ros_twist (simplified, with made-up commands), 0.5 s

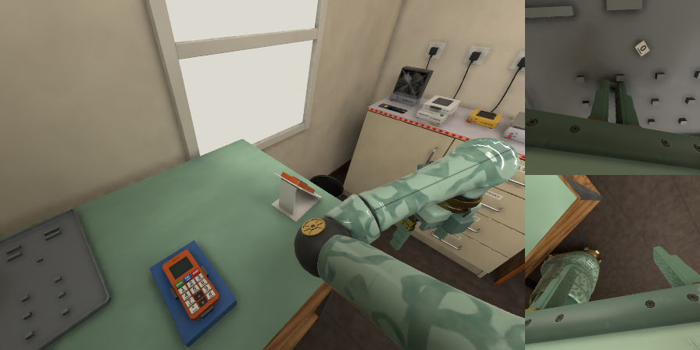R 402 -424 47, 0 0 -100, 2 -100 0, 110. L 395 492 19, 0 0 -100, 29 -96 0, 10. Base. Camera 204 -18 461, 75 -17 -63, -21 -98 0

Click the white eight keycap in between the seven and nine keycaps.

right_twist: {linear: {x: 0.000, y: 0.000, z: 0.000}, angular: {x: 0.00, y: 0.00, z: 0.00}}
right_gripper: {position: 0.110}
left_twist: {linear: {x: 0.008, y: -0.081, z: 0.086}, angular: {x: 0.00, y: 0.00, z: 0.28}}
left_gripper: {position: 0.000}
cmd_vel: {linear: {x: 0.000, y: 0.000}, angular: {z: 0.000}}
